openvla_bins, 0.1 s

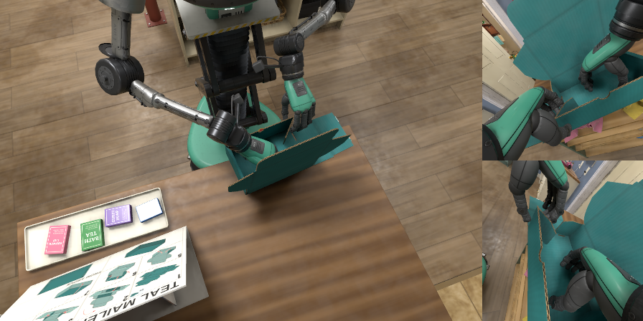R 60 -4 842, 0 37 93, 98 18 -7, 63, tips 14 6 124, 21 84 125, 4 85 125, -13 86 122, -28 88 109. L 146 -115 844, -8 55 83, -47 -76 46, 28, tips 15 -27 123, 21 -72 125, 4 -68 125, -13 -70 122, -27 -70 109. Base. Camera 1598, 1 -37 -93

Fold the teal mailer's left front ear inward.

128 128 128 128 128 128 160 128 128 128 128 128 128 128 128 128 128 128 128 128 128 128 132 127 130 128 116 108 103 128 127 128 129 128 128 128 128 128 128 128 128 128 129 128 128 128 128
